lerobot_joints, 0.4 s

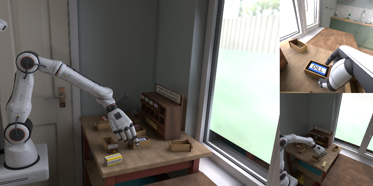R joints 5 5 117 -69 52 117, 623 -172 45, 42 -1 -91, -2 -100 0, 37, tips 21 26 177, 21 108 179, 9 62 105, -14 58 94, -31 55 85. Torso joints 375. Base. Camera 192 -1229 600, 39 89 -25, 92 -39 3
{"j1.pos": 4.7, "j2.pos": 5.4, "j3.pos": 117.5, "j4.pos": -69.0, "j5.pos": 52.4, "j6.pos": 117.4, "grip.pos": 27, "thumb_x.pos": 21.4, "thumb_y.pos": 25.8, "thumb_z.pos": 177.0, "index_x.pos": 21.4, "index_y.pos": 107.5, "index_z.pos": 178.6, "middle_x.pos": 8.6, "middle_y.pos": 61.6, "middle_z.pos": 104.8, "ring_x.pos": -14.3, "ring_y.pos": 57.5, "ring_z.pos": 93.7, "little_x.pos": -30.6, "little_y.pos": 55.4, "little_z.pos": 84.8, "t1.pos": 374.5, "forward.pos": 0.0, "left.pos": 0.0, "turn_left.pos": 0.0}

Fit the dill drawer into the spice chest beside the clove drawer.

{"j1.pos": 4.7, "j2.pos": 5.4, "j3.pos": 117.4, "j4.pos": -69.0, "j5.pos": 52.4, "j6.pos": 117.3, "grip.pos": 10, "thumb_x.pos": 22.4, "thumb_y.pos": 50.9, "thumb_z.pos": 173.0, "index_x.pos": 23.6, "index_y.pos": 80.5, "index_z.pos": 173.7, "middle_x.pos": 8.6, "middle_y.pos": 61.6, "middle_z.pos": 100.8, "ring_x.pos": -14.3, "ring_y.pos": 57.5, "ring_z.pos": 89.7, "little_x.pos": -29.6, "little_y.pos": 56.4, "little_z.pos": 80.8, "t1.pos": 374.5, "forward.pos": 0.0, "left.pos": 0.0, "turn_left.pos": 0.0}
